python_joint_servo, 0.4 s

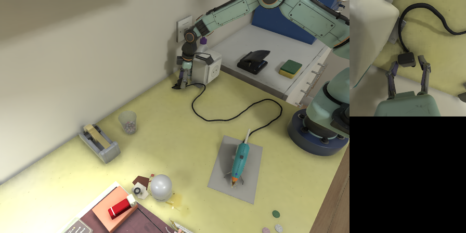R joints -12 61 -2 73 -6 37 147, 500 115 37, 13 9 -99, -75 66 -4, 50. Camera 50 649 579, 46 -50 -74, -74 -68 0
arm.servo_j([-0.211, 1.072, -0.034, 1.272, -0.111, 0.648, 2.563])
arm.gripper.move(0.050)

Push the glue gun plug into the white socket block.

arm.servo_j([-0.208, 1.070, -0.032, 1.281, -0.114, 0.632, 2.562])
arm.gripper.move(0.025)
